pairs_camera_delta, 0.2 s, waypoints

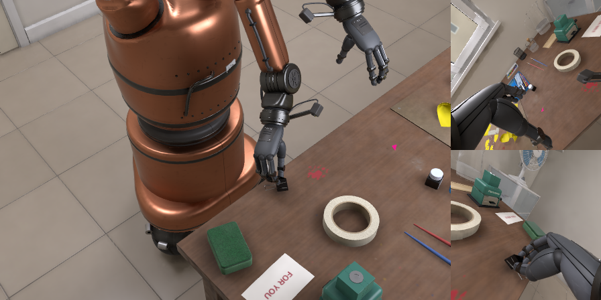R 115 60 1115, 23 87 43, -56 48 -67, 6, tips 13 28 104, 17 50 105, 4 43 104, -10 42 103. L 284 -172 1093, 5 68 73, -65 -53 54, 81, tips 13 10 103, 18 -89 104, 3 -89 105, -11 -90 102. Camera 896, -5 -68 -73

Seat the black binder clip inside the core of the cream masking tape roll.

R: position x=+6 y=-14 z=-22 rotation rx=-0.2 ry=-3.1 rz=-3.3 grip=-6 thumb thumb_x=+1 thumb_y=+5 thumb_z=-1 index index_x=+0 index_y=-4 index_z=-1 middle middle_x=+0 middle_y=-1 middle_z=+0 ring ring_x=+0 ring_y=-1 ring_z=+0 | L: position x=+0 y=+0 z=+0
